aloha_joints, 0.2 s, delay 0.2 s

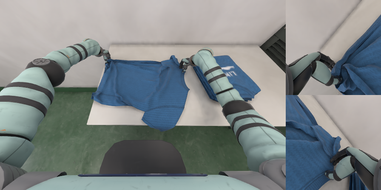R joints 49 37 -18 73 60 -78 33, 658 -281 15, 0 0 -100, 99 14 0, 25, tips 13 20 104, 17 58 106, 4 59 105. L joints 85 37 -89 33 106 -41 23, 743 260 18, 0 -1 -100, -100 9 0, 26, tips 13 -20 104, 18 -59 105, 4 -58 105. Torso joints 208. Base. Head 0 50. Camera 156 0 513, 50 0 -86, 0 -100 0
[1.475, 0.641, -1.554, 0.581, 1.849, -0.709, 0.394, 0.32, 0.013, -0.020, 0.104, 0.018, -0.059, 0.105, 0.004, -0.058, 0.105, 0.853, 0.644, -0.318, 1.279, 1.043, -1.359, 0.577, 0.32, 0.013, 0.020, 0.104, 0.017, 0.058, 0.106, 0.004, 0.059, 0.105, 0.208, 0.000, 0.000, 0.000, -0.002, 0.873]

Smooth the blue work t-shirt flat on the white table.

[1.475, 0.641, -1.554, 0.581, 1.849, -0.710, 0.394, 0.16, 0.013, -0.026, 0.104, 0.018, -0.052, 0.105, 0.004, -0.049, 0.105, 0.853, 0.644, -0.318, 1.279, 1.043, -1.359, 0.576, 0.32, 0.013, 0.020, 0.104, 0.018, 0.059, 0.105, 0.004, 0.059, 0.105, 0.208, 0.000, 0.000, 0.000, -0.002, 0.872]
